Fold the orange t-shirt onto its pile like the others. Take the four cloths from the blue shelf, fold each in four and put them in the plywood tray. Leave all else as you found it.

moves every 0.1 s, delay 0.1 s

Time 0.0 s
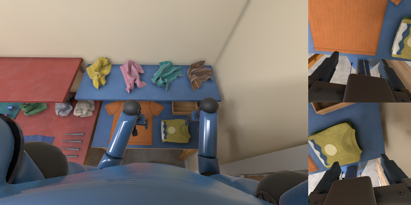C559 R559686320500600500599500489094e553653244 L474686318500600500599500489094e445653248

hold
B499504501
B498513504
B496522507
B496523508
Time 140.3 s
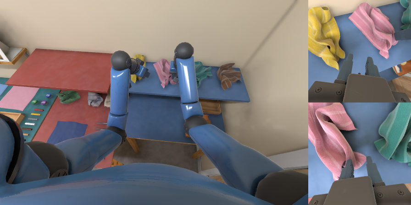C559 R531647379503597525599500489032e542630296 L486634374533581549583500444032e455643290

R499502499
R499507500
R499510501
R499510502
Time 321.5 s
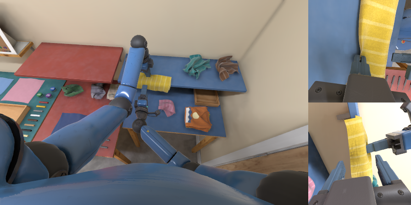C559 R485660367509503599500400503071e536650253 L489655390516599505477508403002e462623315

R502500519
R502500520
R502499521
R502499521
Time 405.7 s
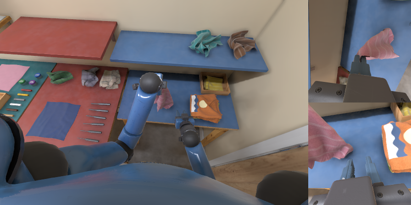C559 R538678338498553585600500502028e560649211 L506636356518579559494561421002e464647275

hold
hold
hold
hold
R500497499 L500497500
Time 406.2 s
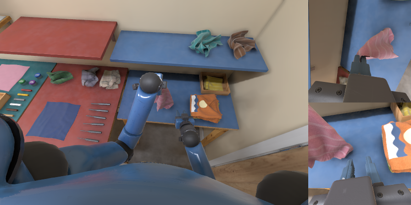C559 R538678338498553585600500502028e560649211 L506636356518579559494561421002e464647275

R500492499e500492500 L500492500e500493499
R500487500e500485500 L500486500e499486498
R500481500e500481500 L500481499e499481498
R500477500e500480500 L500477499e501480500
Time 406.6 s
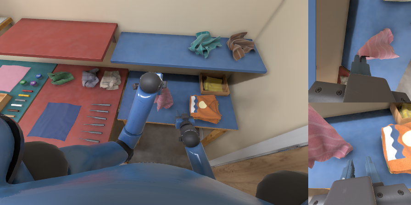C559 R538677337498553585600500502028e560648210 L506636356518579559494561421002e464646276

R500474500e500480500 L500474500e502478502
R500476500e500480500 L500477500e501479501
R500480500e500480500 L500480500e500480499
R500481500e500480500 L500480500e499480499
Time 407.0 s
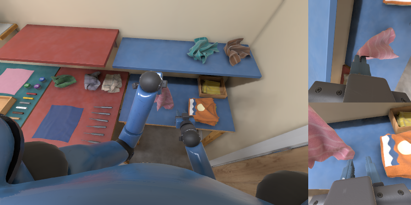C559 R538676337498553585600500502028e560649211 L506635356518579559494561421002e464647277

R500480500e500480500 L500479500e500480499
R500479500e500480500 L500479500e500480499
R500479500e500480500 L500479500e500480499
R500480500e500480500 L500480500e500480499
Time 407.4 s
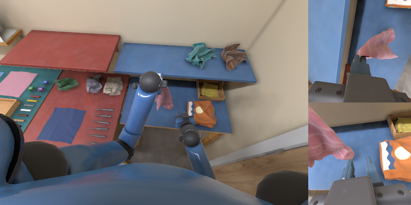C559 R538676337498553585600500502028e560648211 L506635356518579559494561421002e464646276

R500479500e500480500 L500479500e500480500
R500480500e500480500 L500480500e500480499
R500479499e500480500 L500479500e500480499
R500481499e500480500 L500481500e499481499
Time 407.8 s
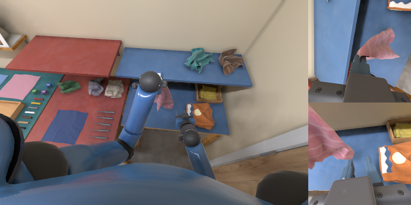C559 R538676337498553585600500502028e560648211 L506635356518579559494561421002e464646276

R500481500e500480500 L500480500e499481499
R500482500e500480500 L500482500e499481497
R500486500e500480500 L500487500e497483495
R500493500e500488500 L500493500e497490496
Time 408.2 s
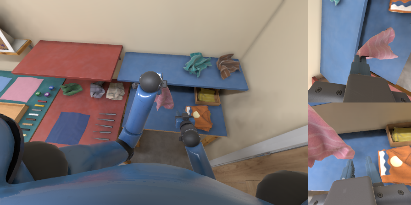C559 R538676337498553585600500502028e560649211 L506635356518579559494561421002e464647276

hold
hold
hold
L500499500
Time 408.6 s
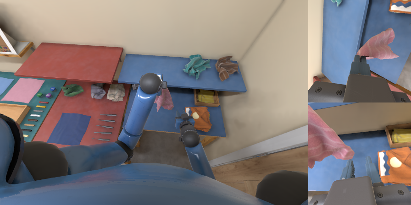C559 R538678337498553585600500502028e560649211 L506637356518579559494561421002e464647275

hold
hold
hold
hold
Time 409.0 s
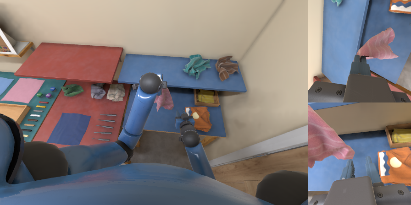C559 R538678337498553585600500502028e560649210 L506637356518579559494561421002e464647275

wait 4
L500485500
L500481500
L500530500
L500578500
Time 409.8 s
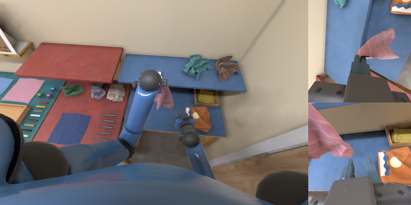C559 R538678337498553585600500502028e560649211 L506634357519578559494561421002e463648275

L499524499
L499440499
L500471499500500500500
L501558501
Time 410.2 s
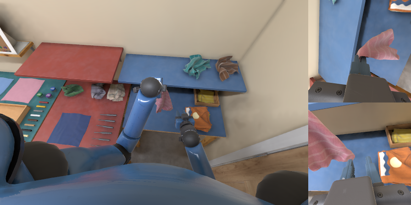C559 R538678338498553585600500502028e561649211 L506634357519578560494562422002e464648275

L500546500
L498470498
L499448498
L500476499
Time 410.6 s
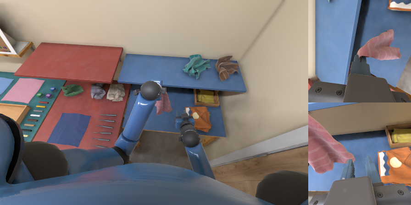C559 R538678338498553585600500502028e560649211 L506639357519578560494562422002e463648275

hold
hold
hold
hold
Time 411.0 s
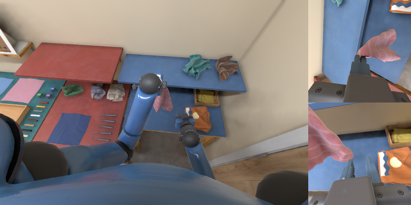C559 R538678337498553585600500502028e560649210 L506637356518578559494561421002e463647275

hold
hold
hold
R500500500
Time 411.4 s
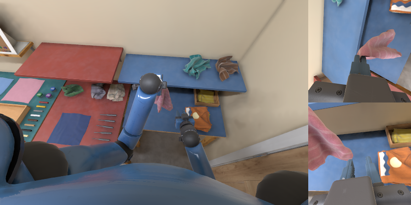C559 R538678338498553585600500502028e560649211 L506637356518578559494561421002e464648275

hold
hold
hold
hold
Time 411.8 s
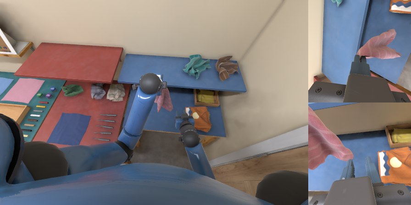C559 R538678337498553585600500502028e560649210 L506637356518578559494561421002e463648275

hold
hold
hold
hold
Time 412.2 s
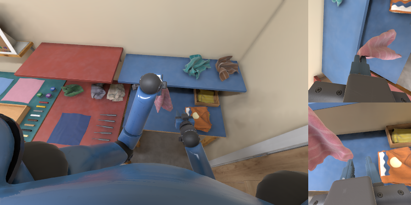C559 R538678337498553585600500502028e560649211 L506637356518578559494561421002e463648275

hold
hold
hold
hold
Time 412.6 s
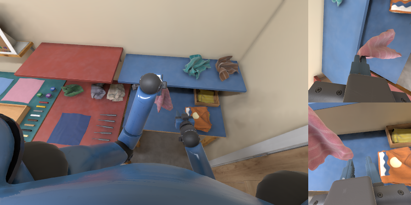C559 R538678337498553585600500502028e560649211 L506637356518578559494561421002e463648275

hold
hold
hold
hold
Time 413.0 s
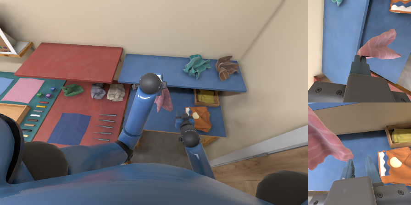C559 R538678337498553585600500502028e560649211 L506637356518578559494561421002e463648275

hold
hold
hold
hold
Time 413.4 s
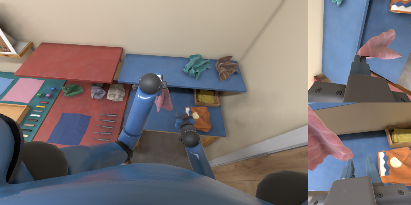C559 R538678337498553585600500502028e560649211 L506637356518578559494561421002e463648275

hold
hold
hold
hold
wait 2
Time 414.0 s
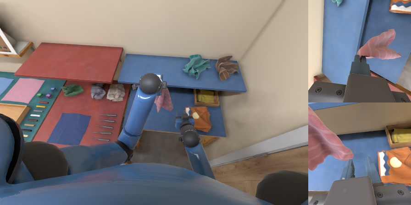C559 R538678337498553585600500502028e560649211 L506637356518578559494561421002e463648275

hold
hold
hold
hold
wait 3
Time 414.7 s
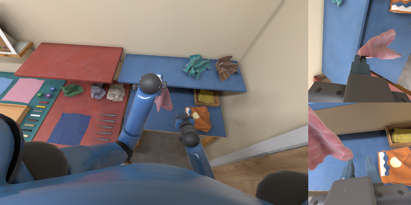C559 R538678337498553585600500502028e560649211 L506637356518578559494561421002e463648275

hold
hold
hold
R491502493503498500504
R481504486505497500508
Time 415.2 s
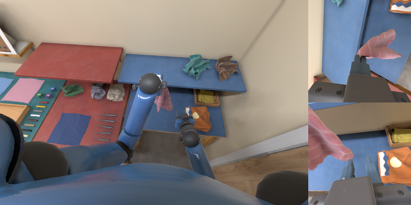C559 R538678337498553585600500502028e560649211 L506637356518578559494561421002e463648275

R479505484506497501500
R480505487506497501511
R480504491506496500500
R480504494506496501500
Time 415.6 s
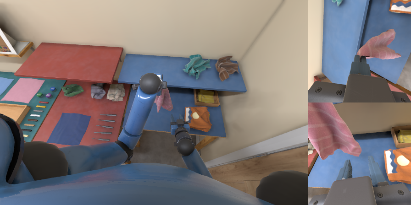C559 R529680332494546589600500507039e567647207 L506637356518578559494561421002e463648275

R481504497506497501500
R481504499506498501503
R481503501506498501500
R482502501506498501500
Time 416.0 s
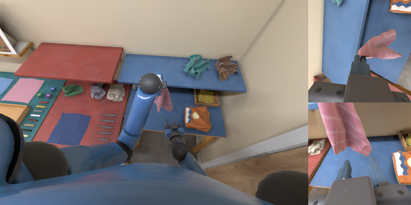C559 R521682330489537592599500511042e571647210 L506637356518578559494561421002e463648275

R482502501505498501500
R483503501505498501500
R483502501505498501500
R484501501505499500503
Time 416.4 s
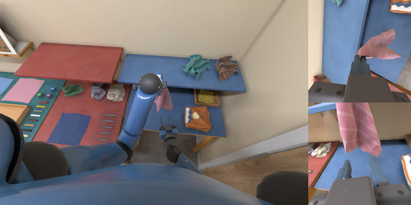C559 R513683330486529595599500514042e571649215 L506637356518578559494561421002e463648275

R491501501503499500500
hold
hold
R500500499
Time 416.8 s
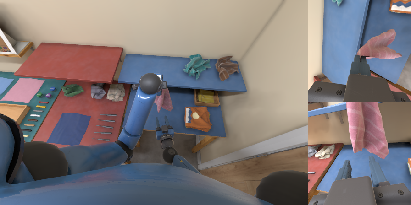C559 R508683331485524596599500516045e571649218 L506637356518578559494561421002e463648275

hold
hold
hold
hold
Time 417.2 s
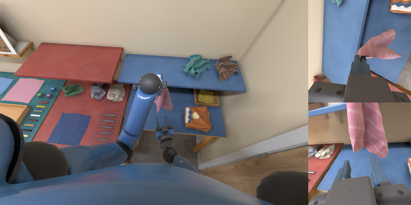C559 R508684331485525596599500516045e571649218 L506637356518578559494561421002e463648275

hold
R498493504502501500500
R497487509503502500500
R496488511504502501500
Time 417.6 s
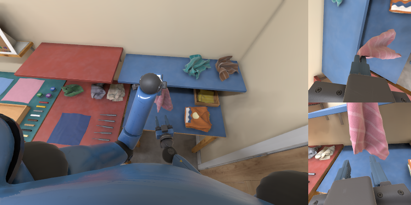C559 R508681333486522596599500515045e569650219 L506637356518578559494561421002e463648275

R496491511504501501497
R497495513
R498498514500500500496
R497499515
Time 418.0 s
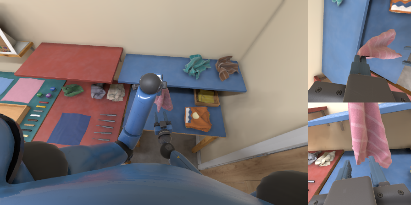C559 R506678338487519597599500514041e566651222 L506637356518578559494561421002e463648275

R498499515
R498500512
R499500508
R499500504
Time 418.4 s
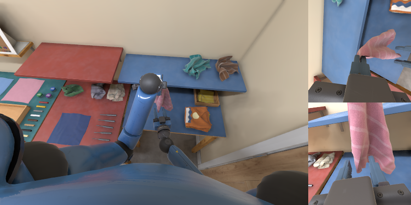C559 R505678343487519597599500514041e563652225 L506637356518578559494561421002e463648275

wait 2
R500499499500500500490
hold
R500500500
hold
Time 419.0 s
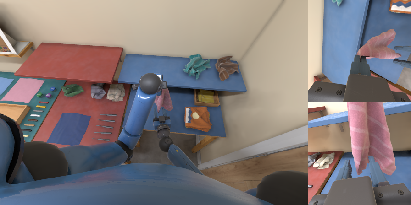C559 R505678344487519597599500514041e562652225 L506637356518578559494561421002e463648275

hold
hold
R500500500500500500492
hold
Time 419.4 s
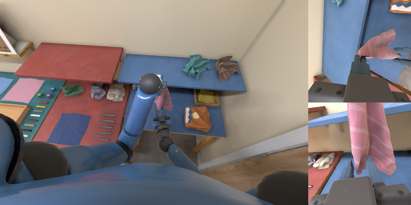C559 R505678344487519597599500514025e562652225 L506637356518578559494561421002e463648275

R500499500500500500491
hold
hold
hold
